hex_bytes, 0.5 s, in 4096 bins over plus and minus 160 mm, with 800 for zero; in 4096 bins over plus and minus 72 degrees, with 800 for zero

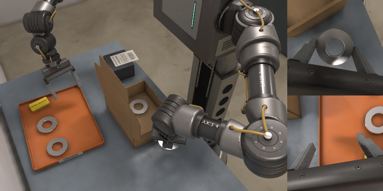R -326 852 770, 30 88 -37, -79 1 -61, 95. L 76 845 525, 7 94 35, 98 1 -20, 79. Base. Camera 1805, -1 76 65, 100 2 0

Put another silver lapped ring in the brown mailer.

7D6CB78CC70A8039CE21DC694B09B58D58045CD5F6800800800
